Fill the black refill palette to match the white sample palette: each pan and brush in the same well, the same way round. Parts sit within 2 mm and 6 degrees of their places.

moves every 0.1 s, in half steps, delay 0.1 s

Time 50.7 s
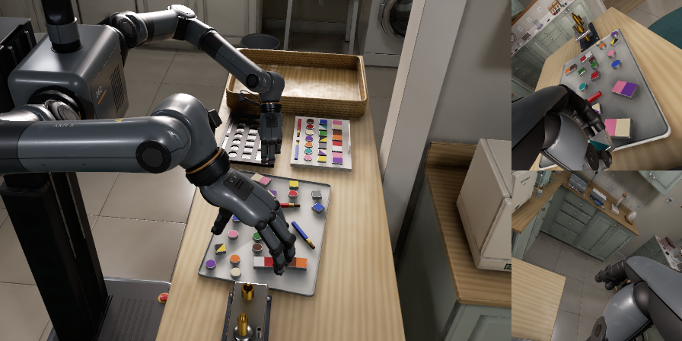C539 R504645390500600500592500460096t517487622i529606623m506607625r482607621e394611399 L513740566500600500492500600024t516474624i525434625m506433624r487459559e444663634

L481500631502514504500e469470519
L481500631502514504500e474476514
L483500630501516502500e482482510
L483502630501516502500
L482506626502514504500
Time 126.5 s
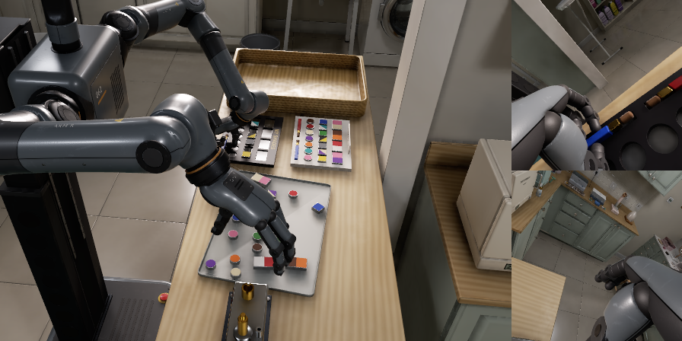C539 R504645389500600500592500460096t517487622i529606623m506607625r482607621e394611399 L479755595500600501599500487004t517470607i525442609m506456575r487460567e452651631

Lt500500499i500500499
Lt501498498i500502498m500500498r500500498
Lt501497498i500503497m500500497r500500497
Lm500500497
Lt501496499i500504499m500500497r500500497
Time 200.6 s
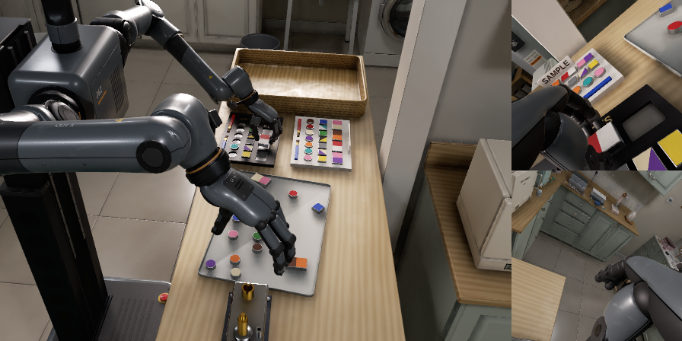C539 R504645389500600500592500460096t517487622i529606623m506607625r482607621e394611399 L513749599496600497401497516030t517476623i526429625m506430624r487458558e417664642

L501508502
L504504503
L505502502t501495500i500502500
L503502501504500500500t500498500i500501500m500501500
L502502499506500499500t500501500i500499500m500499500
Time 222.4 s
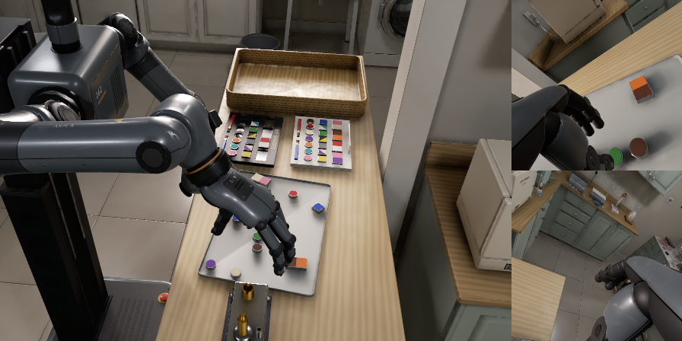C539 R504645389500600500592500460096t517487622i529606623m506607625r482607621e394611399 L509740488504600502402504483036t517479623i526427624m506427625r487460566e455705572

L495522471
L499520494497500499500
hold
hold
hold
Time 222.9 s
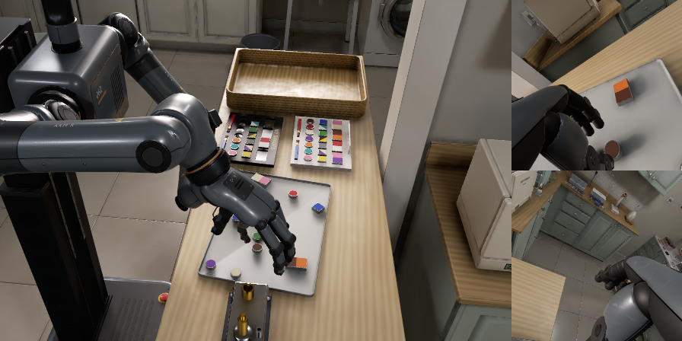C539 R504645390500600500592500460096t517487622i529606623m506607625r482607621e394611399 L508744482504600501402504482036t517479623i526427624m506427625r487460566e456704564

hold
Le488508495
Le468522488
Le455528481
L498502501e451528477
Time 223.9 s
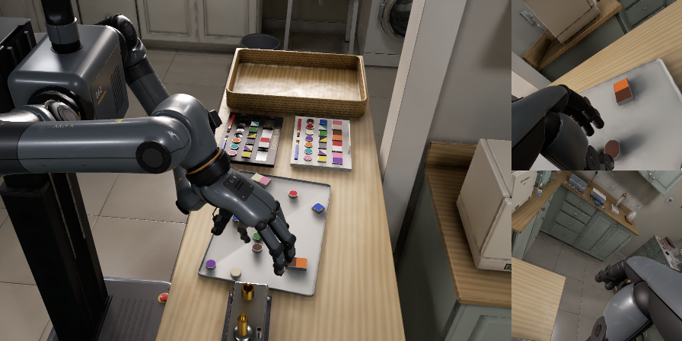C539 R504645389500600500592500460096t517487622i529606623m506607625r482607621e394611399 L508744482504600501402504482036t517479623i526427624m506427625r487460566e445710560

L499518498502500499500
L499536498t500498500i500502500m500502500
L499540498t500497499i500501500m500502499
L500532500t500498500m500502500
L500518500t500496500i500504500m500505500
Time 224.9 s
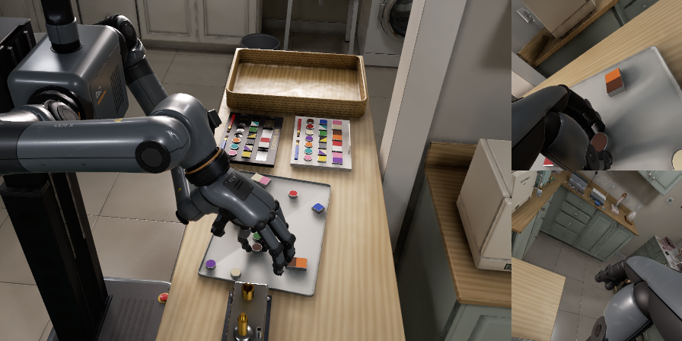C539 R504645389500600500592500460096t517487622i529606623m506607625r482607621e394611399 L507753482505600501402505482024t517475623i525434624m506435625r487460566e444711560

Lt500501500i500504500m500500499
Lt500497499i500500499m500502499
L501500502t501493498i500501499m500505498r500500498
L501486502m500504499r500500497
L502470504i500502500
L508452519t500494499r500500497
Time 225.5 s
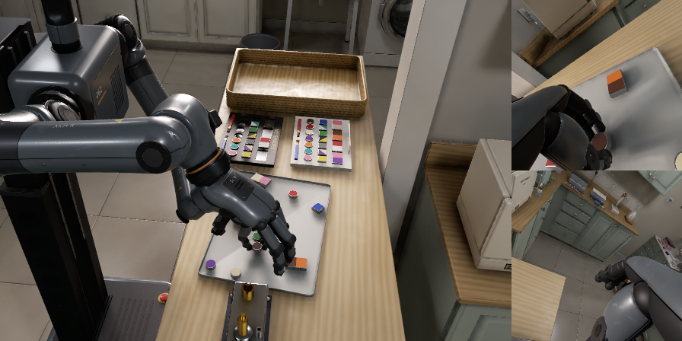C539 R504645389500600500592500460096t517487622i529606623m506607625r482607621e394611399 L508751482505600501402505482022t517474623i525435624m506436624r487460564e444711560

L516442541r500500497
L526454572501502502500e510500556
L535472602499502503500r500500497e505502579
L537486617498502501500e493504591
L532494621e484502591
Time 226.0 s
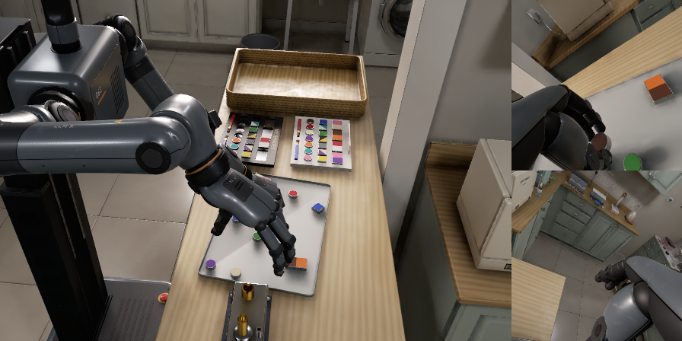C539 R504645389500600500592500460096t517487622i529606623m506607625r482607621e394611399 L514740500504600501402504483021t517473623i525435624m506436625r487460560e445711571

L528498622501502502500r500499499e477496590
L522498620501504502500e472492586
L519500622e466488587
L513500623499502503500e462484585
L508498623499502503500e457480583
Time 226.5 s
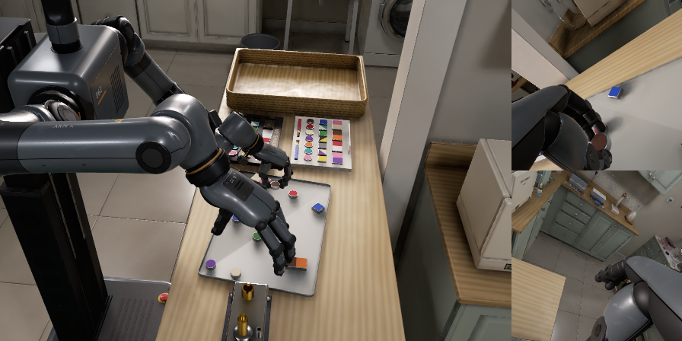C539 R504645389500600500592500460096t517487622i529606623m506607625r482607621e394611399 L521739534503600500401503486021t517473623i525435624m506436625r487459559e438710596

L504498623500502500500e450474580
L497498623500502500500e446468575
L489500622501504502500e442464573
L485500622499504503500e439460568
L482498622e436454562
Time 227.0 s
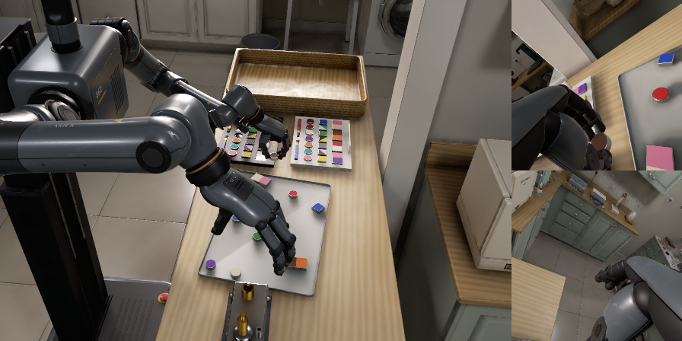C539 R504645389500600500592500460096t517487622i529606623m506607625r482607621e394611399 L520739567501600499401501489021t517473623i525435624m506436625r487459559e424702618

L475498621500502500500e433448557
L470500619501502502500
L464500618499502503500
L460498615498502501500
L455498614501504502500
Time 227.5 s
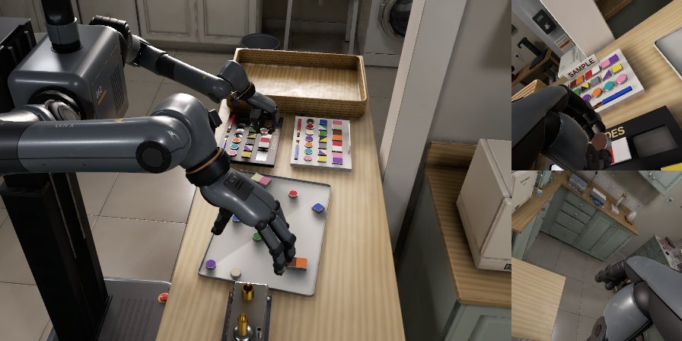C539 R504645389500600500592500460096t517487622i529606623m506607625r482607621e394611399 L512739600500600498400500491021t517473623i525435624m506436625r487459559e406688633

L451500614501504502500
L447504611
L446510605499502503500
L451524586
L464536563e479476503
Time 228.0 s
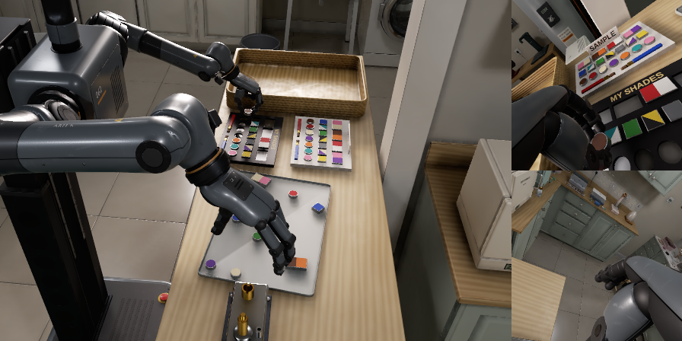C539 R504645389500600500592500460096t517487622i529606623m506607625r482607621e394611399 L498740630499600497400499494021t517473623i525435624m506436625r487459559e388672638

L481538536e493496499
L495532512
L500518500
hold
hold
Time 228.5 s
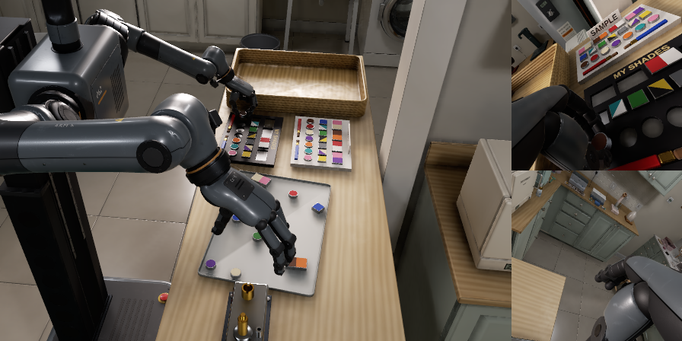C539 R504645389500600500592500460096t517487622i529606623m506607625r482607621e394611399 L495748636498600497400498494021t517473623i525435624m506436625r487459559e386671638

hold
hold
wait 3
L502508499497502499500
L503514501
L504512503499502498500
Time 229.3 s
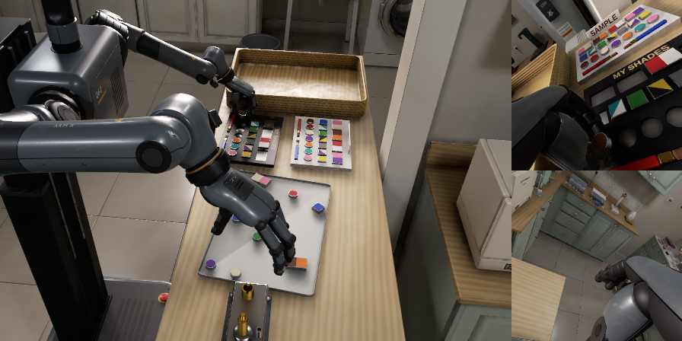C539 R504645389500600500592500460096t517487622i529606623m506607625r482607621e394611399 L495749636499600497400498494021t517473623i525435624m506436625r487459559e386671638

L504508503
L504504503
L503502501t499496499m500503499r500499499
L502502499504500500500t500499500i500501500m500501500r500499500
L504502498507500501500t500501500i500499500m500499500r500501500
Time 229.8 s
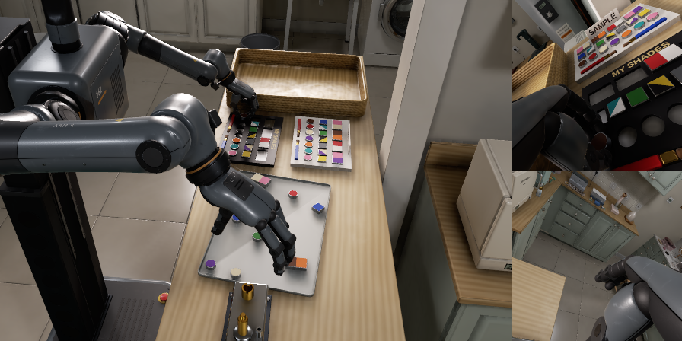C539 R504645389500600500592500460096t517487622i529606623m506607625r482607621e394611399 L496751637499600496400499495022t517473623i525435624m506436625r487459558e387672638

L502502499t500501500i500498500m500498500r500501501
Lt500502500i500497500m500497500
Lt500502500i500496500m500497500
Lt500504500i500495500m500496500
Li500495500
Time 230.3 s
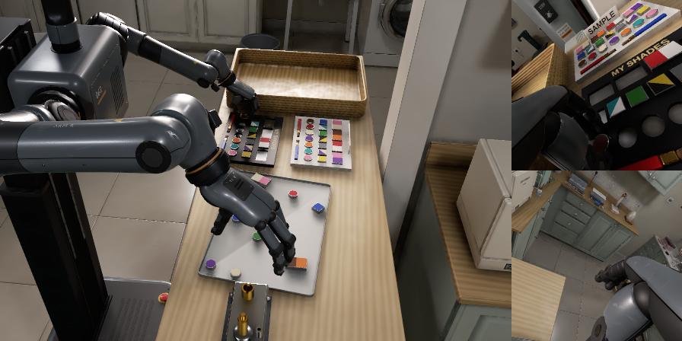C539 R504645389500600500592500460096t517487622i529606623m506607625r482607621e394611399 L496751637499600500400499495026t517476623i525433624m506433625r487459559e387673638

Lt500504500m500497500
Li500497500
L500498500t501500500
L500488500t500499500
L500480500t500498500i500500501m500498500r500500501
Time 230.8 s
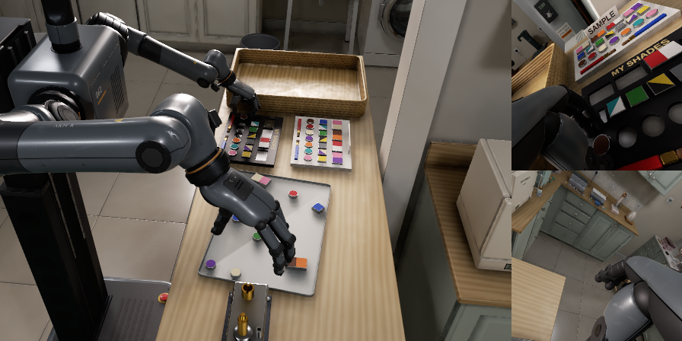C539 R504645389500600500592500460096t517487622i529606623m506607625r482607621e394611399 L496751637499600500400499495035t517480623i526428624m506430624r487459559e387673638

L500484500r500501504
Li500501500r500501506
Lr500500505
Lr500500504
L502496499t500501500i500499500m500499500
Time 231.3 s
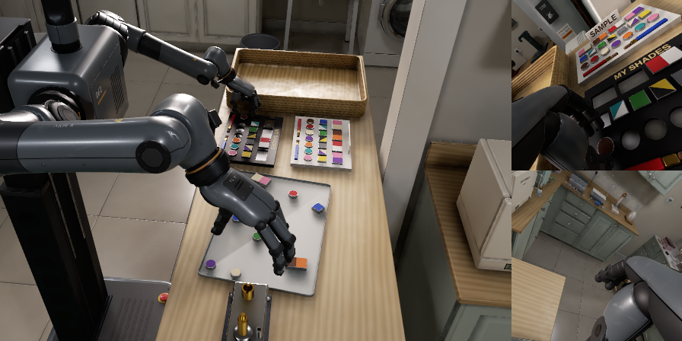C539 R504645389500600500592500460096t517487622i529606623m506607625r482607621e394611399 L496748637499600500400499495034t517478623i526428625m506428624r487460564e387671638

L502476492
L509458479
L527460444502502499500
L543472408502504499500
L551486390499504498500
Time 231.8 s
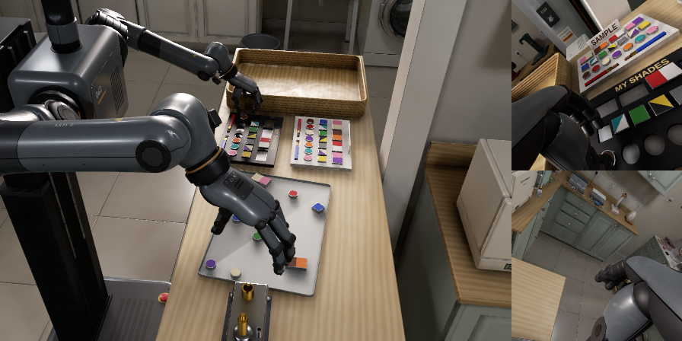C539 R504645390500600500592500460096t517487622i529606623m506607625r482607621e394611399 L499741631499600500400499496035t517479623i526427625m506427624r487460566e388671639

L552496387499504498500
L549498386499504498500
L547498385499504498500
L546500384498504496500
L546500384500504496500
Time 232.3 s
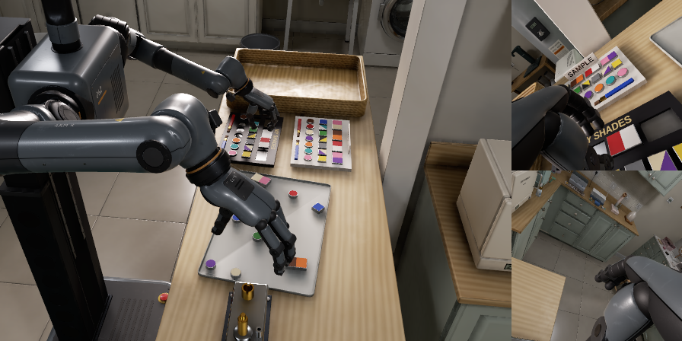C539 R504645389500600500592500460096t517487622i529606623m506607625r482607621e394611399 L512739600500600500400500500035t517479623i526427625m506427624r487460566e404685635

L543500383499504498500
L541498384499506498500
L540498382
L540500382499504498500
L538500381499504498500
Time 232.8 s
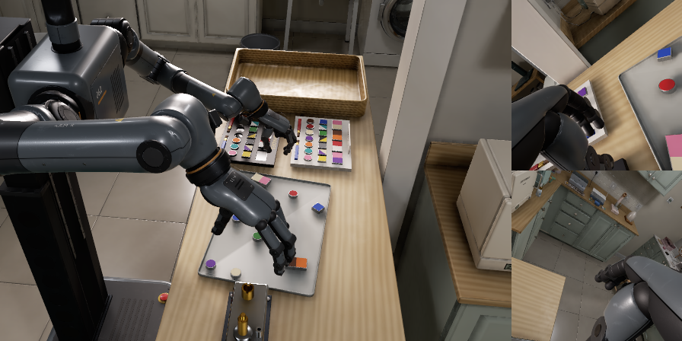C539 R504645389500600500592500460096t517487622i529606623m506607625r482607621e394611399 L524739567502600500400502504035t517479623i526427625m506427624r487460566e425699621

L534500383498504496500
L530504397500504496500
L524510419501504497500e545508448
L513518452
L504522482
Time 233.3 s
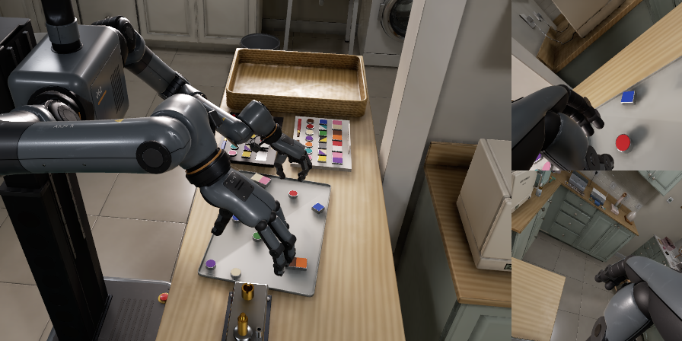C539 R504645389500600500592500460096t517487622i529606623m506607625r482607621e394611399 L533740538504600500400504507035t517479623i526427625m506427624r487460566e442705603

L499516498
L499506503
hold
hold
hold
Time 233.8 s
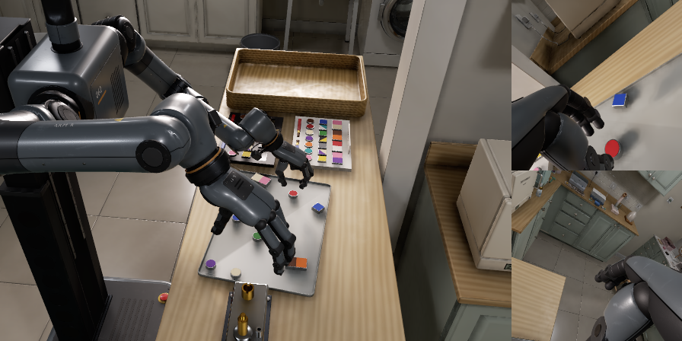C539 R504645389500600500592500460096t517487622i529606623m506607625r482607621e394611399 L534744536505600500400505508035t517479623i526427625m506427624r487460566e442706601

hold
hold
L503522501
L504544500t500498500i500502500m500502500
L502544499t500496500
L502534499t500498500
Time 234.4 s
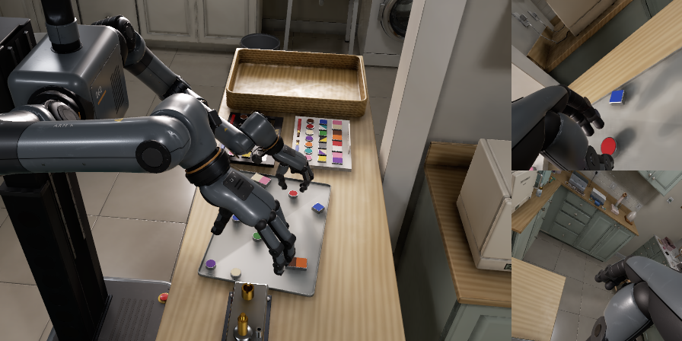C539 R504645389500600500592500460096t517487622i529606623m506607625r482607621e394611399 L534748536505600500400505508035t517479623i526428625m506427624r487460566e442707600

L500520500t500496500i500505500m500505500
L498510501
Lt500496500i500505500m500505500
Li500505500m500505500
Lt500496500i500505500m500505500
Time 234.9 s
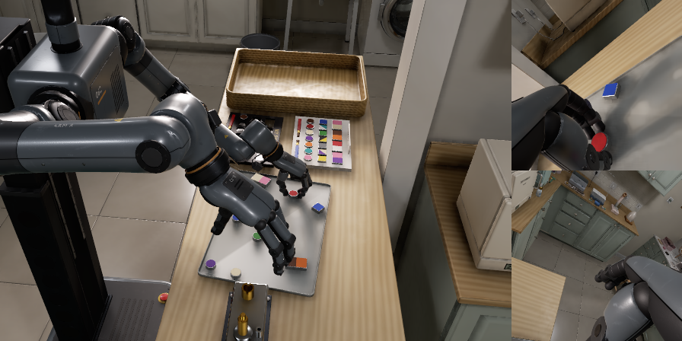C539 R504645389500600500592500460096t517487622i529606623m506607625r482607621e394611399 L534753536505600500400505508025t517475623i525433625m506433624r487460566e441708599

Lt500501500i500499500m500502500
Lt501496499i500501499
Lt501493499i500503499m500501499r500500497
L501502502t501493499
L501490502m500503499r500500497
L500474504t500493499i500504499r500500497
